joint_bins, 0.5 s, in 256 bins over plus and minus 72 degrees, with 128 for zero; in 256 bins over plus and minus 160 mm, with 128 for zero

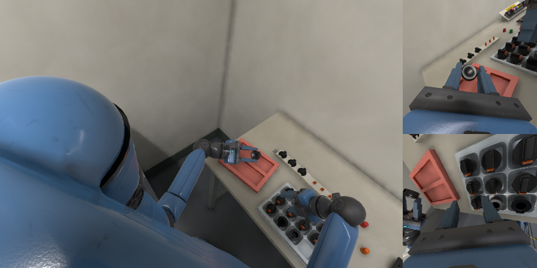R joints -7 2 108 27 -99 -147, 466 -72 870, 11 46 -88, -31 -83 -47, 52. L joints 13 -3 94 73 -65 70, 547 128 897, 62 -74 -26, -76 -47 -46, 37. Torso joints 686. Base. Camera 88 45 1603, 47 37 -80, 62 -78 0

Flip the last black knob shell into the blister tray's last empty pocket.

135 156 74 175 121 131 141 132 133 113 153 96 70 88 128 128 128 128
